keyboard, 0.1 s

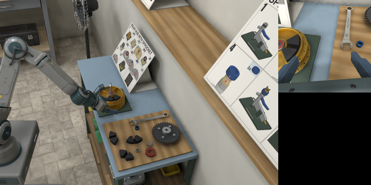R -106 1109 1146, 62 66 42, 56 0 -83, 105. Base. Camera 2067, 3 66 75, 100 -4 0

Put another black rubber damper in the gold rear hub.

> d1 f7 s22 e2
